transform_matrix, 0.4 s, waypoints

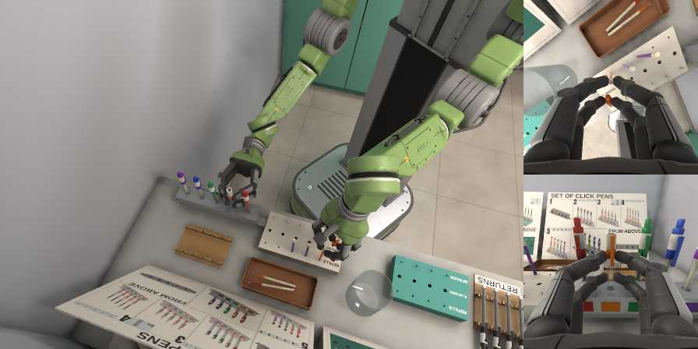R 589 -4 84, 82 57 7, 57 -82 4, 7, tips 19 -11 146, 18 12 146, -18 10 146, -18 -11 146. L 483 234 110, 17 1 -99, 3 -100 0, 4, tips 18 10 148, 18 -10 147, -18 -15 150, -18 8 149. Base. Camera 745 354 833, -29 -42 -86, -80 59 -2
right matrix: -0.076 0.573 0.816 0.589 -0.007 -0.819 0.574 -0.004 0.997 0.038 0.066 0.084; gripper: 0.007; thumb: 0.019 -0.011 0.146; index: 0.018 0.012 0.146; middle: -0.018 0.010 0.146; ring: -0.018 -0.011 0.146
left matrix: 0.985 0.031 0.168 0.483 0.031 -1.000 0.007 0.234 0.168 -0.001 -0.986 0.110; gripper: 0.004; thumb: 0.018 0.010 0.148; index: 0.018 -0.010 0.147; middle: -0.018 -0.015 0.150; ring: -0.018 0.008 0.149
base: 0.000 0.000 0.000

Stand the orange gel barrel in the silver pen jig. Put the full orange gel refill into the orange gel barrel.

right matrix: -0.075 0.573 0.816 0.589 -0.006 -0.819 0.574 -0.004 0.997 0.038 0.065 0.084; gripper: 0.000; thumb: 0.018 0.005 0.138; index: 0.019 -0.010 0.135; middle: -0.017 -0.010 0.136; ring: -0.017 0.008 0.137
left matrix: 0.984 0.019 0.175 0.483 0.018 -1.000 0.002 0.234 0.175 0.001 -0.984 0.116; gripper: 0.002; thumb: 0.018 0.009 0.147; index: 0.018 -0.010 0.146; middle: -0.018 -0.006 0.147; ring: -0.018 0.001 0.146
